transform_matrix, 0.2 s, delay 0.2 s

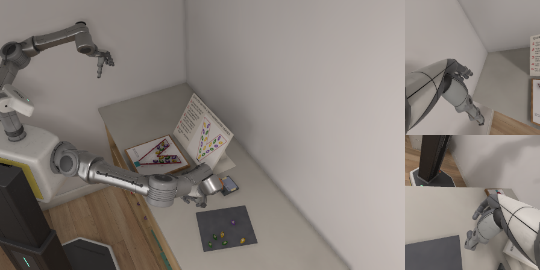R 283 -654 77, 10 -6 -99, 16 99 -4, 19, tips 16 26 122, 18 75 123, 7 47 80, -10 43 71. L 671 -54 493, 0 0 -100, -100 0 0, 104, tips 9 10 133, 25 -112 135, 6 -113 135, -11 -113 131. Base. Camera -747 -995 1547, 70 20 -68, 29 -96 1
right matrix: -0.982 0.159 0.105 0.283 0.154 0.986 -0.058 -0.654 -0.113 -0.041 -0.993 0.077; gripper: 0.019; thumb: 0.016 0.026 0.122; index: 0.018 0.075 0.123; middle: 0.007 0.047 0.080; ring: -0.010 0.043 0.071
left matrix: 0.000 -1.000 -0.002 0.671 -1.000 0.000 0.001 -0.054 -0.001 0.002 -1.000 0.493; gripper: 0.104; thumb: 0.009 0.010 0.133; index: 0.025 -0.112 0.135; middle: 0.006 -0.113 0.135; ring: -0.011 -0.113 0.131
base: 0.000 0.000 0.000

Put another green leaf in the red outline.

right matrix: -0.975 -0.206 0.086 0.205 -0.214 0.971 -0.104 -0.722 -0.062 -0.120 -0.991 0.064
left matrix: 0.000 -1.000 -0.001 0.672 -1.000 0.000 0.001 -0.054 -0.001 0.001 -1.000 0.492
